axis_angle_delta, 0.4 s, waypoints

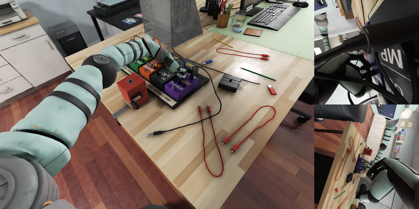R 442 -366 270, 73 23 -65, -30 95 0, 14, tips 14 21 90, 14 58 92, 5 37 62. L 694 202 80, 59 -56 -58, 69 73 0, 2, tips 15 -30 90, 23 -52 91, 6 -36 57. Base. Head 28 38. Camera 187 40 484, 53 36 -76, 45 -89 -11

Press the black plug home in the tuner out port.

right position: 0.0 0.0 0.0; rotation: 0.93 0.34 -0.09 0.1; gripper: 1.4; thumb: 0.0 0.0 0.0; index: 0.0 0.0 0.0
left position: 0.1 -0.1 0.0; rotation: 0.64 -0.77 -0.08 0.2; gripper: 1.2; thumb: -0.1 0.8 0.0; index: -0.2 -0.6 0.1; middle: 0.0 0.0 0.3
base: 0.0 0.0 0.0
